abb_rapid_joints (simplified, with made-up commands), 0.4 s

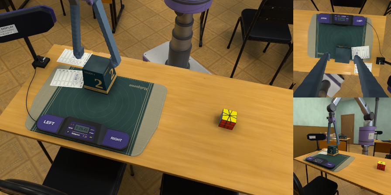R joints 74 51 92 0 38 -20, 244 -737 160, 0 0 -100, -81 -59 0, 135. Torso joints 299. Camera 947 -1011 846, -48 36 -80, 59 81 1
MoveAbsJ [73.9,50.6,91.6,0.1,37.9,-20.1], v10, fine, tool0;
g_MoveTo 134.6;
Set_torso [299.1];

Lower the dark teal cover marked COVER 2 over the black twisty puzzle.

MoveAbsJ [73.8,55.1,90.2,0.1,35.2,-19.7], v150, fine, tool0;
g_MoveTo 115.6;
